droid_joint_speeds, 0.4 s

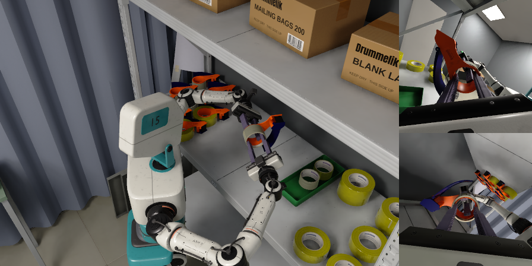R joints 114 46 -101 102 14 35 -121, 449 45 283, 0 100 0, -82 0 -57, 51. L joints 95 61 -76 99 -9 53 -32, 450 83 281, 0 -100 -1, -81 -1 58, 44. Torso joints 389. Base. Camera 122 -1028 1301, 7 75 -66, 99 -12 -3

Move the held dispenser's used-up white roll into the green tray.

[0.00, 0.07, 0.00, -0.02, -0.03, 0.08, 0.02, 0.47, -0.02, 0.01, 0.01, -0.01, 0.01, -0.01, -0.01, 0.55, 0.000, 0.000, 0.000, 0.000]
